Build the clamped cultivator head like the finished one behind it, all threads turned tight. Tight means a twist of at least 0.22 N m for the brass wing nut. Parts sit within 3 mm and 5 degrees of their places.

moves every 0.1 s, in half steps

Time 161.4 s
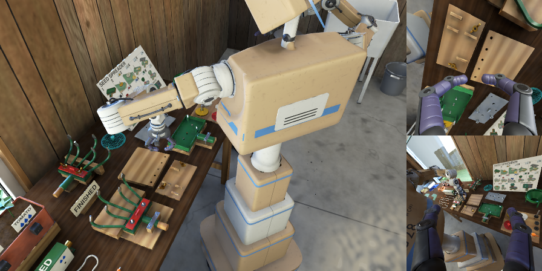C545 R561648556413540472491544589126t500426646i500574647e669645557 L452742476500600500400500495024t500521630i500480631e429654433

B500484500
B500468499
B501457499
B501455499
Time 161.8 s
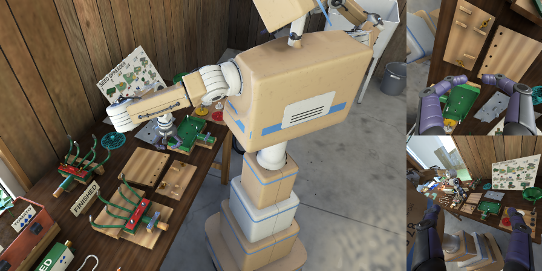C545 R571647560413540472491544590126t500426646i500574647e680644560 L462742481500600501400500495024t500521630i500480631e439655438

B501461499
B500475499
hold
hold
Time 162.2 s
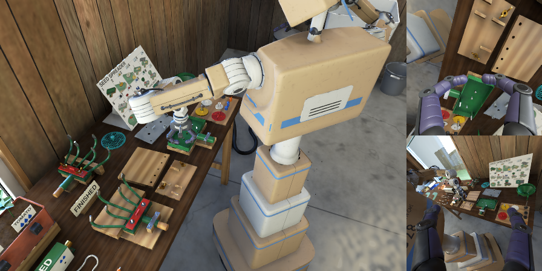C545 R584648565413540472491544589126t500426646i500574647e689645566 L474741486499600500400499495024t500521630i500480631e450654442

hold
hold
hold
hold
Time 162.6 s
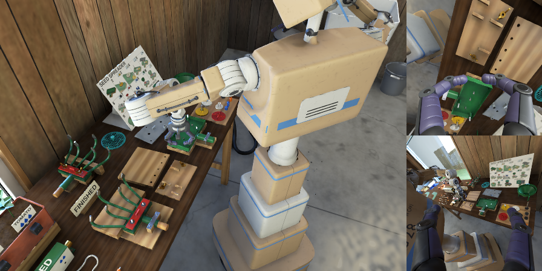C545 R582647564413540472491544590126t500426646i500574647e689645565 L472742485500600500400500495024t500521630i500480631e449654442

hold
hold
hold
L500520497
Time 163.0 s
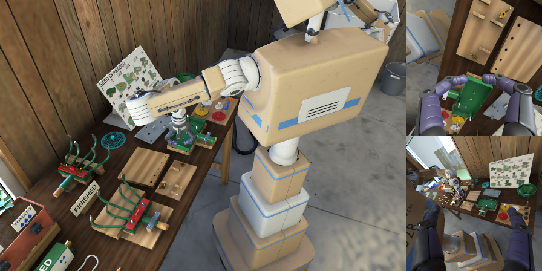C545 R582647564413540472491544590126t500426646i500574647e689645565 L472742486500600500400500495024t500521630i500480631e449654442

L501542498
L501562496
L500568497
L501568496
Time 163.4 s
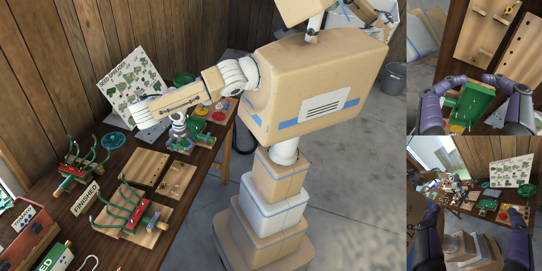C545 R582648564413540472491544590126t500426646i500574647e689645565 L472754485500600500400500495024t500521630i500480631e451660442

L500560497
L501548496
L501538496500500500500
L501518498
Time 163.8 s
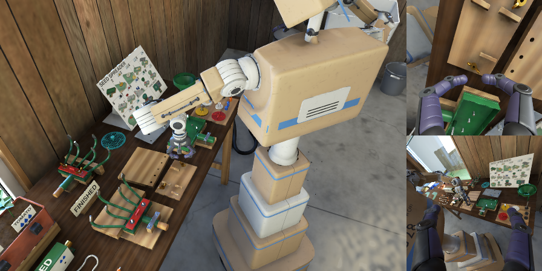C545 R582647564413540472491544590126t500426646i500574647e689645565 L472765485500600500400500495024t500521630i500480631e454665443

hold
L501498498
hold
L501500498
L503516500
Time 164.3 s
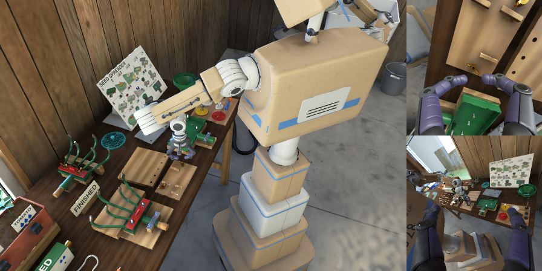C545 R582647564413540472491544590126t500426646i500574647e689645565 L472766485500600500400500495024t500521630i500480631e454666443

L506536499
L506546499502498501500
L503546500
L501536498
